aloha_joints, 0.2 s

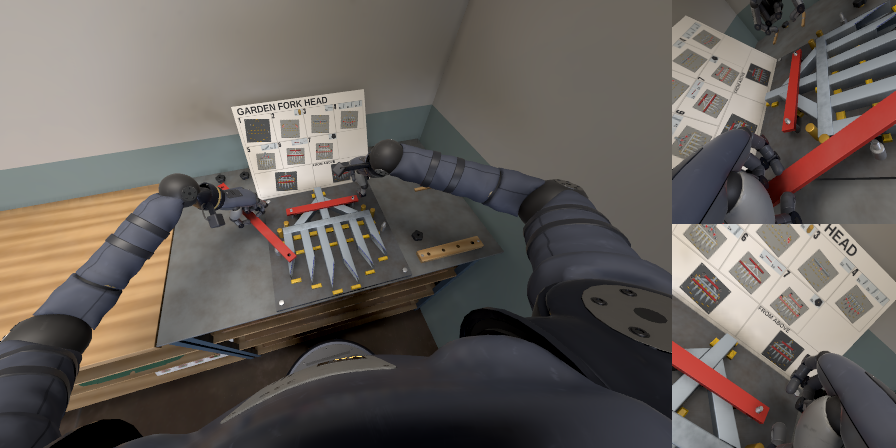R joints 57 48 -69 107 38 -70 58, 571 -200 964, 0 0 -100, 100 2 0, 21, tips 17 22 107, 17 72 108, 6 44 74, -10 40 66, -21 39 60. L joints 43 36 -49 92 68 -64 -23, 555 125 924, 0 0 -100, -49 87 0, 11, tips 18 -29 107, 18 -64 108, 6 -45 63, -10 -42 56, -22 -42 51. Torso joints 777. Base. Head -14 56. Camera 120 -17 1476, 54 -14 -83, -25 -97 0
[0.754, 0.626, -0.852, 1.606, 1.178, -1.123, -0.409, 0.11, 0.018, -0.029, 0.107, 0.018, -0.064, 0.108, 0.006, -0.045, 0.063, -0.010, -0.042, 0.056, -0.022, -0.042, 0.051, 0.992, 0.846, -1.201, 1.868, 0.655, -1.218, 1.012, 0.21, 0.017, 0.022, 0.107, 0.017, 0.072, 0.108, 0.006, 0.044, 0.074, -0.010, 0.040, 0.066, -0.021, 0.039, 0.060, 0.777, 0.000, 0.000, 0.000, -0.252, 0.978]

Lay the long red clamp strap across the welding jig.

[0.714, 0.572, -0.886, 1.756, 0.895, -1.143, 0.007, 0.00, 0.019, -0.045, 0.099, 0.021, -0.048, 0.100, 0.006, -0.045, 0.063, -0.010, -0.042, 0.057, -0.022, -0.042, 0.050, 0.990, 0.847, -1.201, 1.869, 0.653, -1.218, 1.013, 0.21, 0.017, 0.022, 0.107, 0.017, 0.072, 0.108, 0.006, 0.043, 0.074, -0.010, 0.040, 0.066, -0.022, 0.039, 0.059, 0.778, 0.000, 0.000, 0.000, -0.252, 0.978]
